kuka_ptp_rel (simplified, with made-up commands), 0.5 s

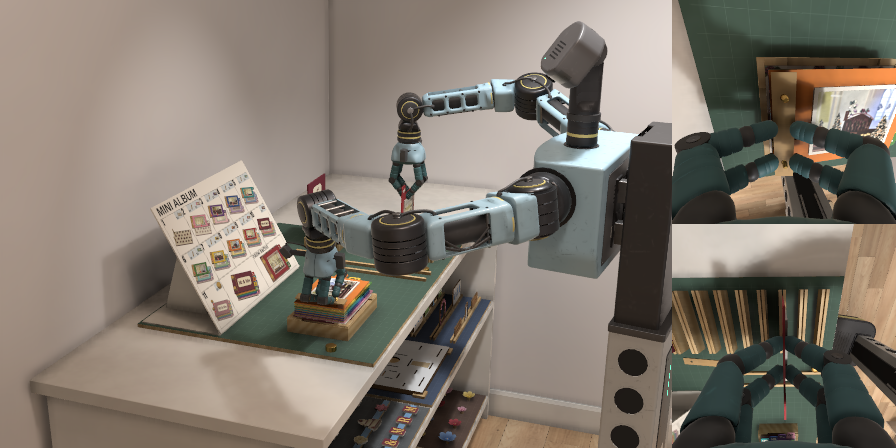R joints 116 40 -122 75 -67 82 19, 561 -275 989, 0 0 -100, -99 -15 0, 0, tips 19 -5 129, 19 6 130, -19 6 130, -19 -5 130. L joints 82 62 -87 99 -88 79 -45, 491 265 898, 3 -17 -99, 14 -98 17, 9, tips 19 13 109, 19 -13 109, -19 -13 109, -19 13 109. Torso joints 670. Base. Camera -418 1805 1669, 47 -82 -32, -87 -50 0

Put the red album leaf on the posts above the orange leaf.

R: SET_thumb({thumb_x 0.0, thumb_y -1.5, thumb_z 1.4})
L: PTP_REL {A1 -0.24, A2 0.09, A3 -0.08, A4 0.11, A5 -0.16, A6 -0.28, A7 0.00}
L: GRIP(0.0)
